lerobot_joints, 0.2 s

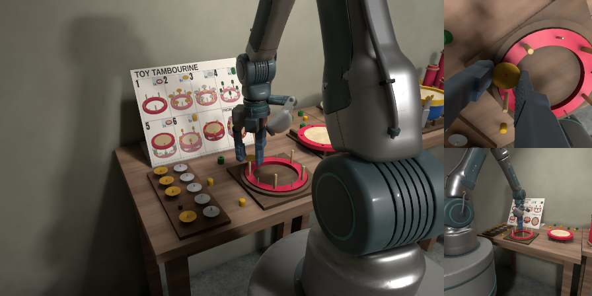R joints 0 25 123 -5 34 -137, 466 -13 51, -3 -4 -100, -63 -77 5, 34. Torso joints 45. Camera -230 273 491, 85 -23 -48, -27 -96 -1
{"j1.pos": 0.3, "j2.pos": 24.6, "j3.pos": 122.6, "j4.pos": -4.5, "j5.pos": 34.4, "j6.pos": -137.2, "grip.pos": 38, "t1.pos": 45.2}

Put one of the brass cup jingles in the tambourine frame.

{"j1.pos": 0.2, "j2.pos": 25.6, "j3.pos": 122.8, "j4.pos": -4.7, "j5.pos": 33.4, "j6.pos": -137.0, "grip.pos": 34, "t1.pos": 45.2}
